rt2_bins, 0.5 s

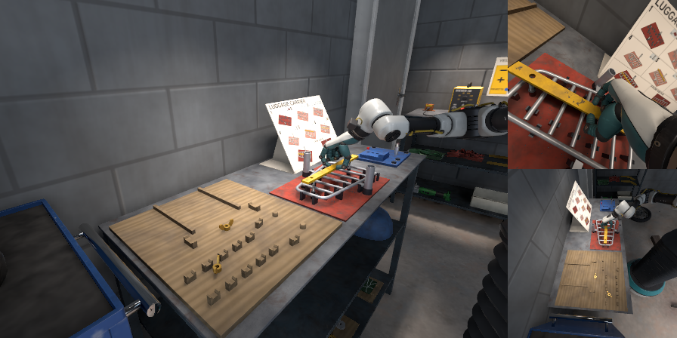R 462 -458 67, 4 9 -100, 84 -55 -1, 10, tips 16 29 108, 18 63 109, 7 45 63, -10 43 56, -22 42 51. Base. Camera 537 415 393, 21 -91 -36, -98 -22 -2

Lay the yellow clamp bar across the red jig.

0 127 127 122 127 128 128 255 128 128 128 128 128 128 128 128 128 128 128 128 128 128 128 128 128 128
